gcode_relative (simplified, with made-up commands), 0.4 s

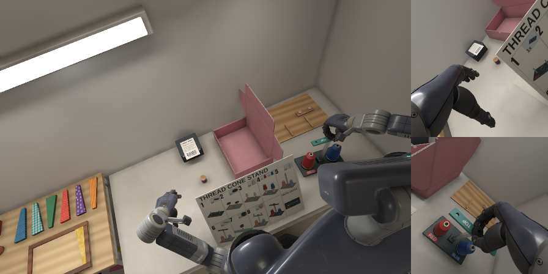R 373 -317 239, -2 -1 -100, 100 3 -2, 19, tips 15 29 124, 23 61 125, 6 64 125, -10 41 56, -22 41 51. L 400 380 218, 0 0 -100, -90 43 0, 96, tips 15 12 123, 21 -106 124, 4 -106 125, -13 -107 122, -28 -104 102. Base. Camera 16 249 1151, 56 -10 -82, -41 -89 -18

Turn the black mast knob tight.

T1 G91 G1 X1.0 Y-0.4 Z0.2 A0.0 B-0.9 C-36.8 S3.8
T1 M100 (ring) 0.1 1.7 -0.5
T2 G91 G1 X-0.1 Y-0.4 Z0.2
